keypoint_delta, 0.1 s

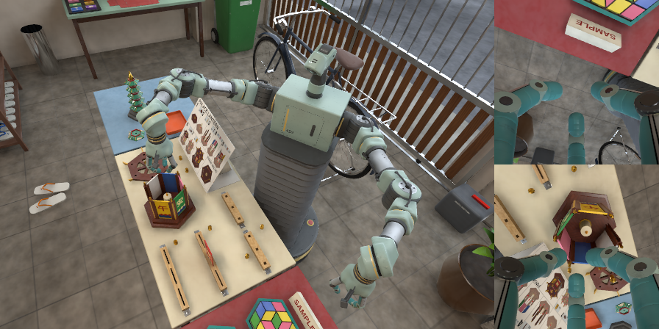R -250 854 703, 0 100 0, -90 0 43, 24, tips 0 -20 147, 17 10 147, -17 10 147. L 373 935 300, 0 100 0, -98 0 19, 34, tips 0 25 147, 22 -13 147, -21 -13 147. Base. Camera 1241, 5 76 65, 100 -7 0

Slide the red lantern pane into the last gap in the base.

R539513454500501491501501511t500500500i500500500m500500500 L501501499495499501503499500t500500500i500501501m500500500 B500500500
